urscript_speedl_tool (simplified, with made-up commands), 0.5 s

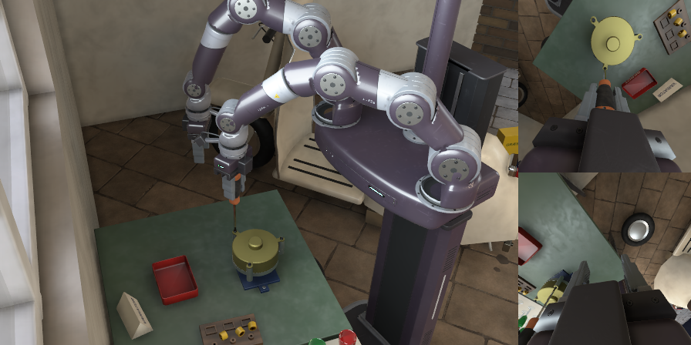R -161 1043 1368, 0 100 0, 12 0 99, 60. L -59 1000 1150, 0 100 0, -58 0 -81, 30. Base. Camera 1246, 0 63 77, 100 0 0

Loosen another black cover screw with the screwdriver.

right: speedl(in_tool([0.000, 0.000, 0.000, 0.00, 0.00, 0.00]), a=5)
right: rq_move(92)
left: speedl(in_tool([0.000, 0.001, -0.012, 0.00, 0.00, -0.08]), a=5)
left: rq_move(200)
set_base([0.000, 0.000, 0.000])
